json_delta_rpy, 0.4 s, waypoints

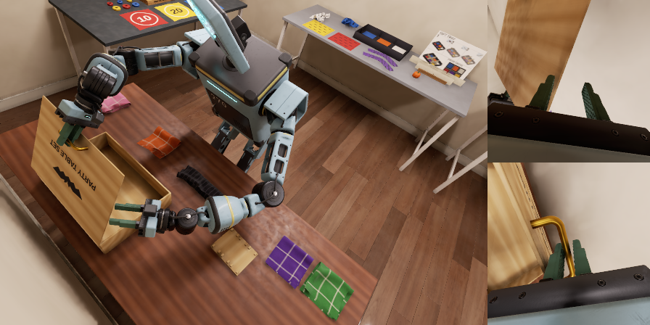R 733 -108 344, 70 0 -72, 72 2 70, 15. L 746 136 237, 67 -74 10, 71 67 21, 46. Base. Camera 870 565 1005, -57 -30 -76, -64 74 19

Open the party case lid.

{"right": {"position": {"x": 0.1, "y": 0.0, "z": 0.1}}, "left": {"position": {"x": 0.7, "y": -10.8, "z": 0.3}, "rotation": {"roll": 0.5, "pitch": -0.1, "yaw": 0.0}}, "base": {"forward": 0.0, "left": 0.2, "turn_left": 0.0}}
